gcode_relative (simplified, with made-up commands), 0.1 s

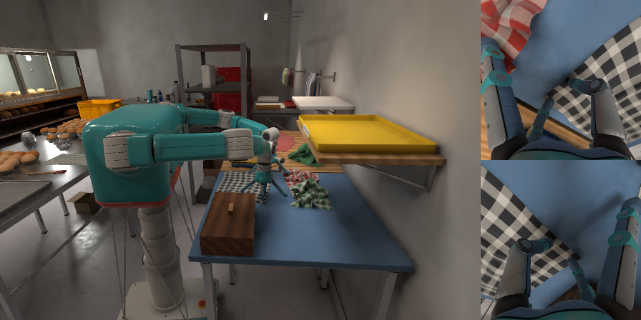R 483 -1 18, 0 0 -100, -31 -95 1, 35, tips 0 -24 123, 96 0 109, 0 24 123, -97 0 108. L 548 212 15, 0 0 -100, -21 -98 0, 35, tips 0 24 123, 96 0 109, 0 -24 123, -96 0 109. Base. Camera 327 -928 567, 6 92 -38, 100 -7 -2

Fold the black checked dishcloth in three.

T1 G91 G1 X0.0 Y0.0 Z0.0 A0.0 B0.0 C0.0 S35.4
T2 G91 G1 X0.0 Y0.0 Z0.0 A0.0 B0.0 C0.0 S35.5
